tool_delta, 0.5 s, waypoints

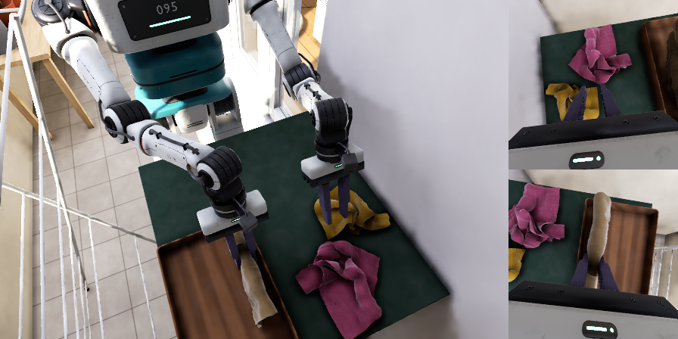R -40 679 231, 13 94 -30, -92 0 -38, 22. L 174 678 338, 15 91 -40, -93 -1 -38, 33. Base. Camera 784, -3 82 57, 100 3 0

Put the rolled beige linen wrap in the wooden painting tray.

R496538512491499497491 L500500500 B500500500
